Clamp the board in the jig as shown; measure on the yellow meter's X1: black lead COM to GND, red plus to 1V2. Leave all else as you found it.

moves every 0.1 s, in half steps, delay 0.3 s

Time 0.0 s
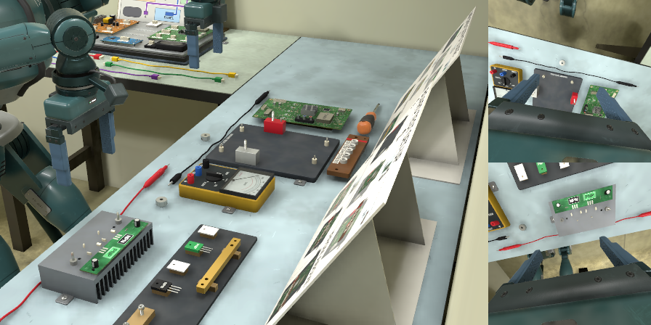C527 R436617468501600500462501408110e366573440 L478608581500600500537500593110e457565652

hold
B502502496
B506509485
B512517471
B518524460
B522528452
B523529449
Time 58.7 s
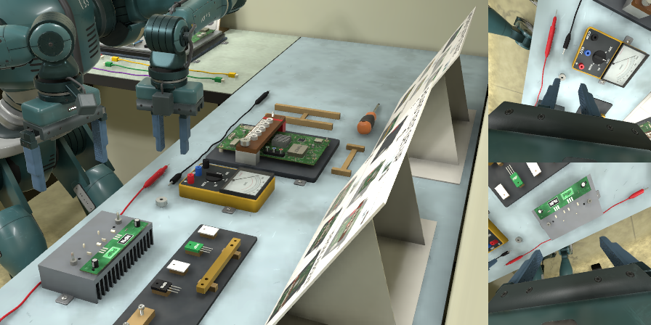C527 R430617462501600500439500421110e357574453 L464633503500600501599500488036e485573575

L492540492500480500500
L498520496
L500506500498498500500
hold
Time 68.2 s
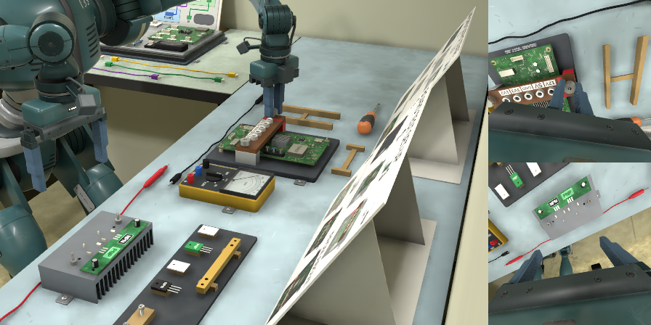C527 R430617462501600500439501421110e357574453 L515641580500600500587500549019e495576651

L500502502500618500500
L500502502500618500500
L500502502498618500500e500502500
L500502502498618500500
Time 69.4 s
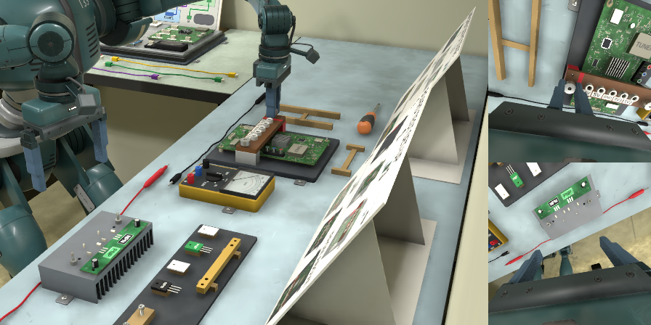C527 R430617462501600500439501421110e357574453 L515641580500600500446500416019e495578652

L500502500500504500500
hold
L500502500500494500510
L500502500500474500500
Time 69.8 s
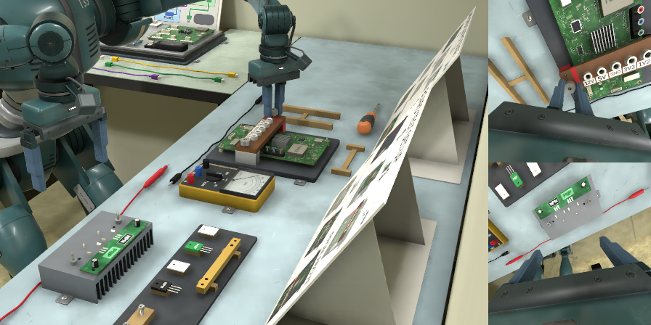C527 R430617462501600500439501421110e357574453 L515641580500600500416500446019e495579652

L500500500500448500500
L500498500500416500500e500494498
L500498500500392500500
L500498498500384500500
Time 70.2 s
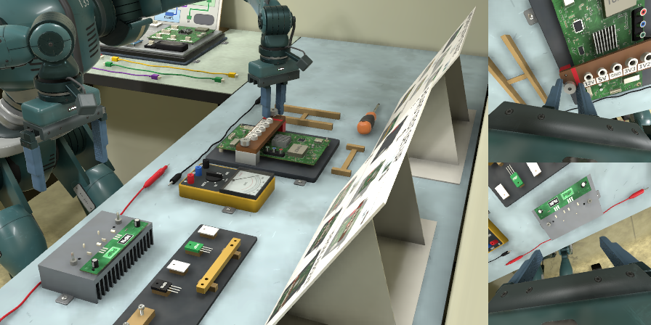C527 R430617462501600500439501421110e357574453 L515641580500600500424500435029e495579652

L500500500500382500500e500494498
L500500500500382500500
L500500500500382500500
L500500500500382502500e500496498
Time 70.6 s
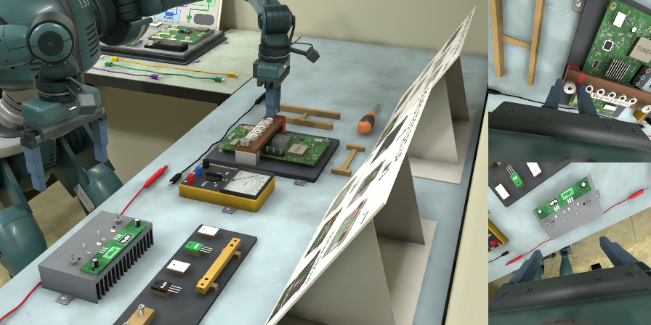C527 R430617462501600500439501421110e357574453 L515641580500600500492500400029e495578652

L500498500500380502500
L500498500502380500500
L500500500502382500500e500498500
L500500500500382500500
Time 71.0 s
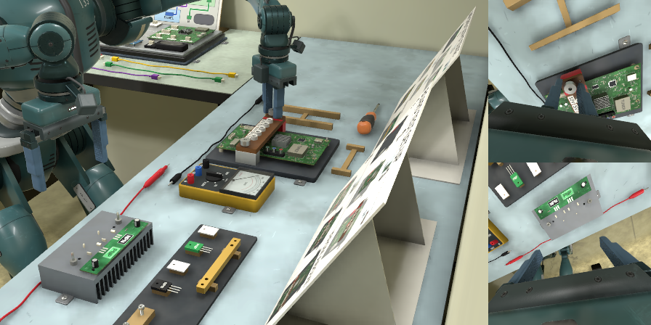C527 R430617462501600500439500421110e357574453 L515641580500600499572500431029e495577652

L500500500500382502500e500490496
L500500500500382502500
L500498498500382500500
L500500500500382500500
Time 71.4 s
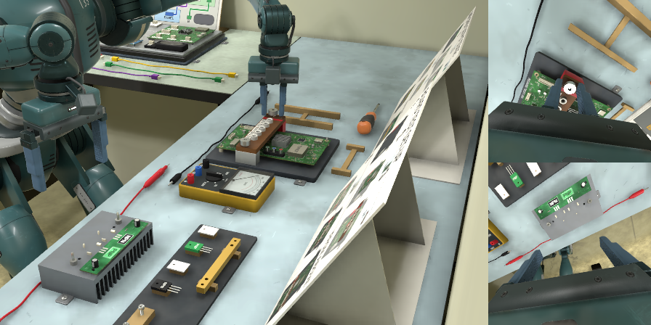C527 R430617462501600500439501421110e357574453 L515641580500600500599500513029e495576652

L500500502500380500500e500498498
L500500502500380502500
L500498498500382502500e500494498
L500500500500382500500
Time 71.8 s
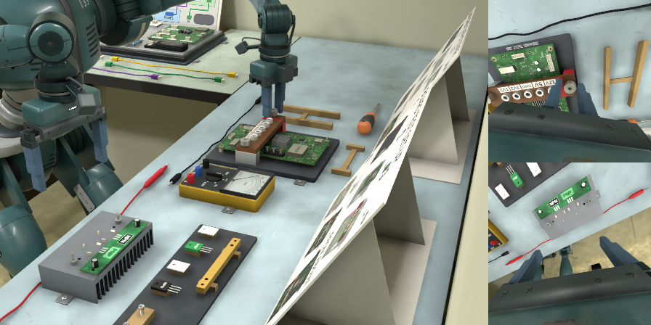C527 R430617462501600500439501421110e357574453 L515641580500600500553500585029e495576652

L500500500500382500500
L500500500500382500500e500494496
L500498500500382500500
L500498500500380500500
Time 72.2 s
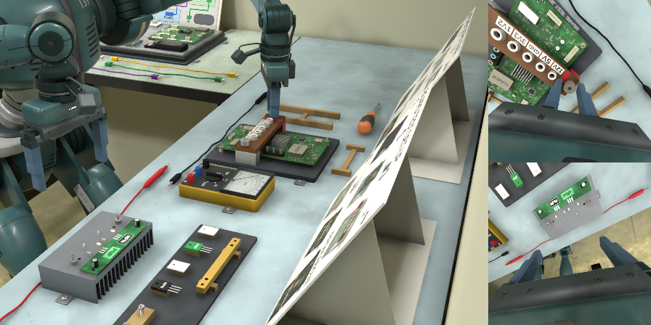C527 R430617462501600500439501421110e357574453 L515641580500600499467501594029e495575652

L500500502500388502500e500496498
L502500500500430502500
L500500498500476500500
hold
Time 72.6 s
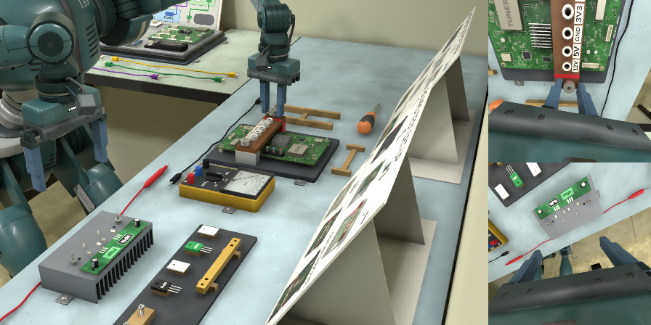C527 R430617462501600500439501421110e357574453 L515640580500600499406500534029e495574652

L500500500
L500500500500504500471
L500500500500526500500
L500500500500552500500
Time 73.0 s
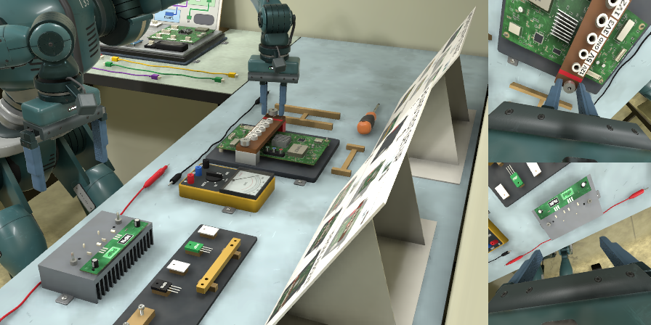C527 R430617462501600500439501421110e357574453 L515640580500600499401500515029e495574651

L500500502500582500500e500500500
L500500502500606500500
L500500500500618500500
L500500500500618500500e500500500
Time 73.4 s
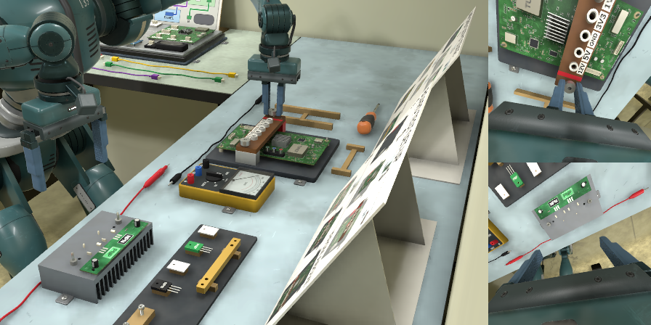C527 R431617462501600500439501421110e357574453 L515640580500600499409500541019e495574651

L500500500500618498500
L500500500498620498500
L500500500498620500500e500504502
L500500500500618500500
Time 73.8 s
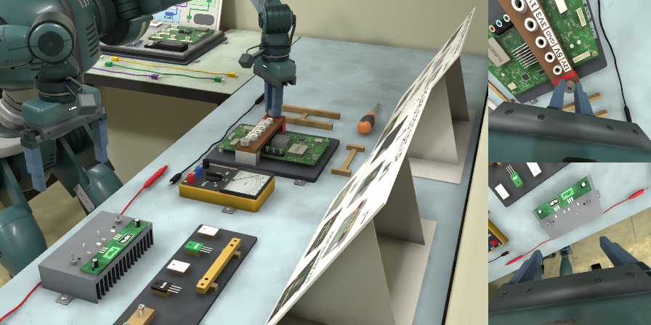C527 R430617462501600500439501421110e357574453 L515640580500600500472500596019e495575651

L500500500500618500500
L500500500498620500500e500504500
L500500500498620500500
L500500500500618500500
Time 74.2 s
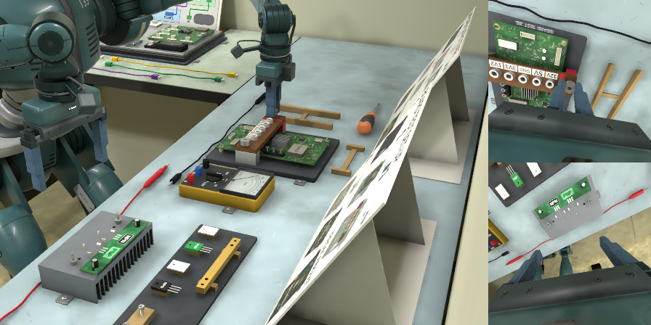C527 R430617462501600500439501421110e357574453 L515640580500600500557500582019e495576651

L500500500500618500500e500500500
L500500500498618500500
L500500500498620500500
L500500500500620500500e500502502
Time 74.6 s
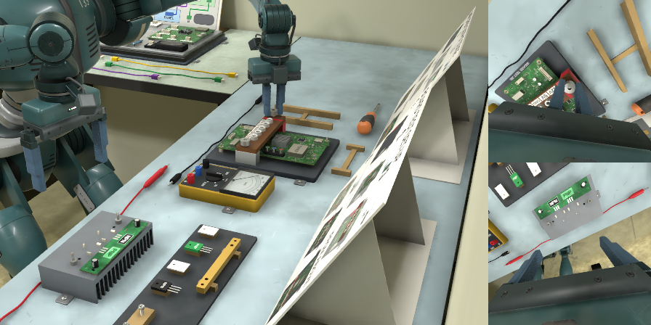C527 R430617462501600500439501421110e357574453 L515640580500600500600500508019e495577651

L500500500500618500500
L500500500498618500500e500500500
L500500500498620500500
L498500500498620498500
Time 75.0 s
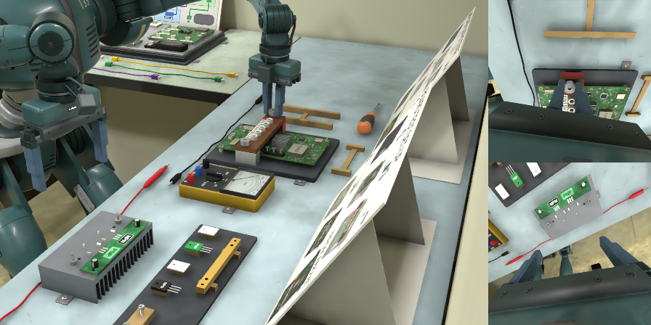C527 R431617462501600500439501421110e357574453 L515641580500600500568500427019e495577651

L498500500498618498500e498502504
L498500500500618500500
L498500500500620500500
L500500500500612500500e500498500
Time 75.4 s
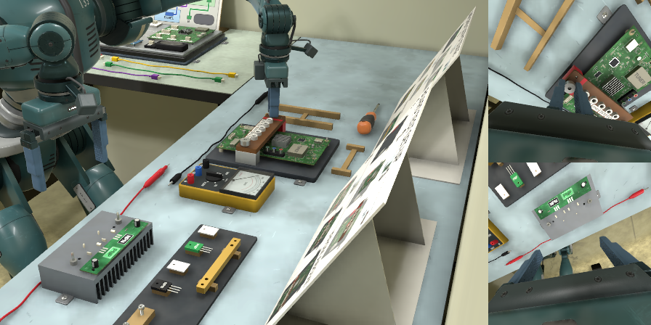C527 R431617462501600500439500421110e357574453 L515641580500600500486500401019e495578652

L500500500500570500500
hold
hold
L500500500500500500500
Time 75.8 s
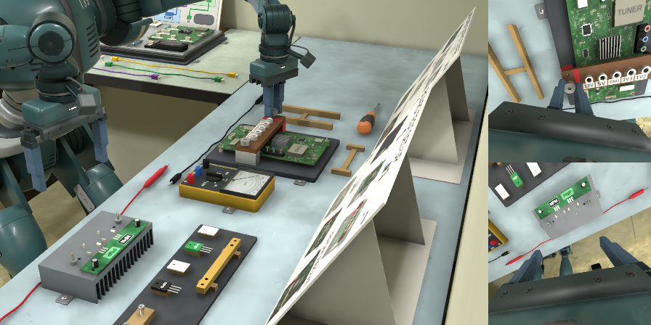C527 R430617462501600500439501421110e357574453 L515641580500600500418500443019e495578652

hold
L500500500500496500510
L500500500500474500500
L500500500500448500500
L500500502500418500500
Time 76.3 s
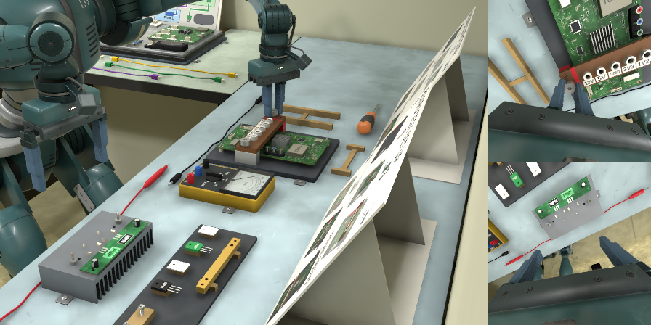C527 R430617462501600500439501421110e357574453 L515641580500600500416500446019e495578652

L498500502500394500500e498494502
L498500500500384500500
L500498498500382500500
L502500500500382502500
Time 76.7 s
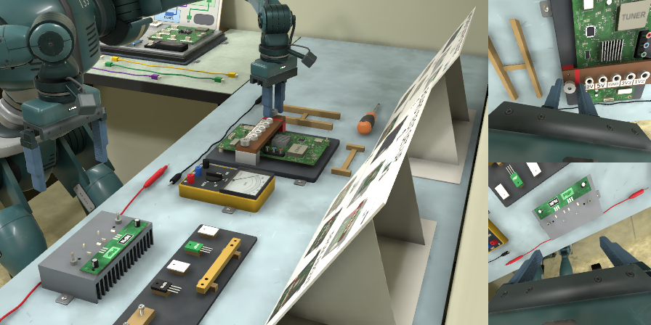C527 R430617462501600500439501421110e357574453 L515641580500600500450500413029e495578652

L502500500500382502500e500494498
L500500500500380500500
L498498498500380500500
L498500500500382502500e500496498
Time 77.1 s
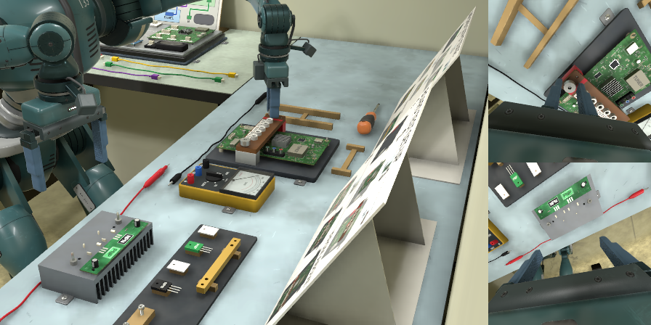C527 R430617462501600500439501421110e357574453 L515641580500600500535500406029e495577652

L500502500502382502500
L500500500502382500500
L500500500500382500500e500496498
L500500500500382500500
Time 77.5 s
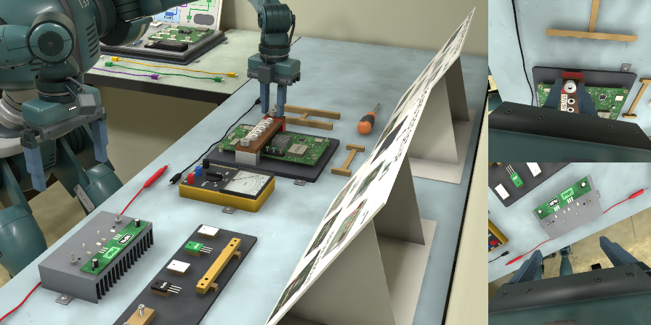C527 R430617462501600500439501421110e357574453 L515641580500600500595500468029e495577652

L500500500500380500500
L500500502500380502500e500498498
L500500502500382502500
L500500500500382500500
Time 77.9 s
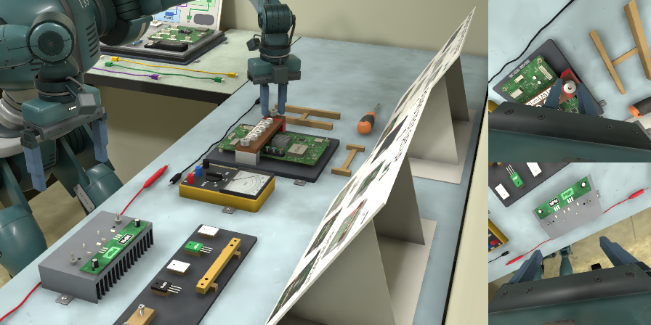C527 R430617462501600500439501421110e357574453 L515640580500600500584500554029e495576652

L500500500500382500500e500492496
L500500500500382500500
L500498498500380500500
L500500500500380502500
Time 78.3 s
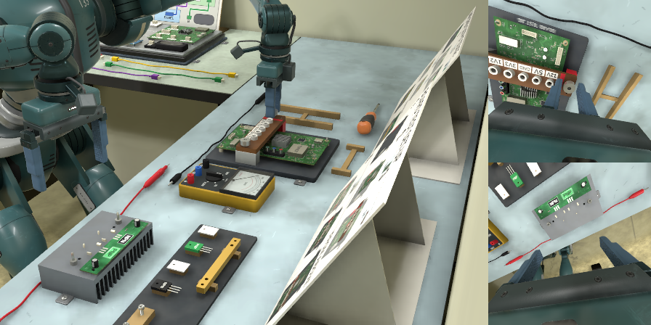C527 R430617462501600500439501421110e357574453 L515641580500600500511500599029e495575652

L500500500500382502500e500496498
L500502500500382500500
L500500500500390500500e500494496
L500500502500430500500
